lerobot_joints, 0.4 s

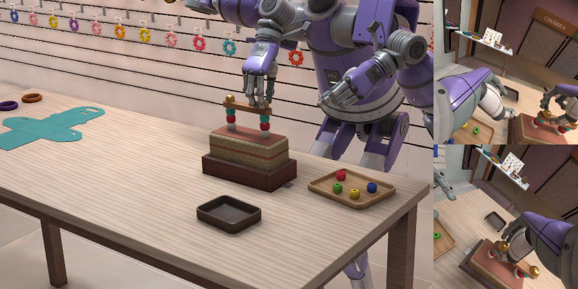R joints 145 7 -96 91 75 -79 80, 541 109 204, -1 0 -100, 99 12 0, 29, tips 15 25 125, 23 69 126, 6 70 126, -10 40 66. L joints 53 43 19 125 67 -84 65, 513 259 226, 30 -76 -57, -93 -37 0, 22, tips 15 -21 125, 15 -73 125, 6 -44 74, -10 -40 66. Torso joints 326. Base. Camera 1856 1077 736, -71 -60 -36, -63 77 -5
{"right_j1.pos": 145.0, "right_j2.pos": 6.8, "right_j3.pos": -95.8, "right_j4.pos": 90.9, "right_j5.pos": 75.5, "right_j6.pos": -78.8, "right_j7.pos": 80.3, "right_grip.pos": 31, "right_thumb_x.pos": 15.4, "right_thumb_y.pos": 24.9, "right_thumb_z.pos": 124.6, "right_index_x.pos": 23.4, "right_index_y.pos": 69.0, "right_index_z.pos": 125.6, "right_middle_x.pos": 5.9, "right_middle_y.pos": 69.5, "right_middle_z.pos": 125.8, "right_ring_x.pos": -10.1, "right_ring_y.pos": 40.2, "right_ring_z.pos": 65.7, "left_j1.pos": 53.3, "left_j2.pos": 43.3, "left_j3.pos": 19.1, "left_j4.pos": 125.1, "left_j5.pos": 67.3, "left_j6.pos": -83.6, "left_j7.pos": 64.7, "left_grip.pos": 23, "left_thumb_x.pos": 15.1, "left_thumb_y.pos": -21.2, "left_thumb_z.pos": 124.6, "left_index_x.pos": 15.2, "left_index_y.pos": -72.5, "left_index_z.pos": 125.3, "left_middle_x.pos": 6.2, "left_middle_y.pos": -43.6, "left_middle_z.pos": 73.9, "left_ring_x.pos": -10.1, "left_ring_y.pos": -40.3, "left_ring_z.pos": 66.1, "t1.pos": 326.4, "forward.pos": 0.0, "left.pos": 0.0, "turn_left.pos": 0.0}

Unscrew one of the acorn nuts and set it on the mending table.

{"right_j1.pos": 145.0, "right_j2.pos": -8.6, "right_j3.pos": -96.7, "right_j4.pos": 71.8, "right_j5.pos": 80.3, "right_j6.pos": -103.3, "right_j7.pos": 113.0, "right_grip.pos": 16, "right_thumb_x.pos": 15.4, "right_thumb_y.pos": 30.9, "right_thumb_z.pos": 124.5, "right_index_x.pos": 23.5, "right_index_y.pos": 61.1, "right_index_z.pos": 125.7, "right_middle_x.pos": 5.8, "right_middle_y.pos": 60.9, "right_middle_z.pos": 125.9, "right_ring_x.pos": -10.0, "right_ring_y.pos": 40.3, "right_ring_z.pos": 66.0, "left_j1.pos": 53.5, "left_j2.pos": 43.4, "left_j3.pos": 19.0, "left_j4.pos": 125.2, "left_j5.pos": 67.3, "left_j6.pos": -83.7, "left_j7.pos": 64.8, "left_grip.pos": 23, "left_thumb_x.pos": 15.2, "left_thumb_y.pos": -20.8, "left_thumb_z.pos": 124.6, "left_index_x.pos": 15.0, "left_index_y.pos": -72.7, "left_index_z.pos": 125.3, "left_middle_x.pos": 6.1, "left_middle_y.pos": -43.4, "left_middle_z.pos": 73.2, "left_ring_x.pos": -10.1, "left_ring_y.pos": -40.3, "left_ring_z.pos": 66.2, "t1.pos": 326.1, "forward.pos": -0.1, "left.pos": 0.1, "turn_left.pos": 0.0}
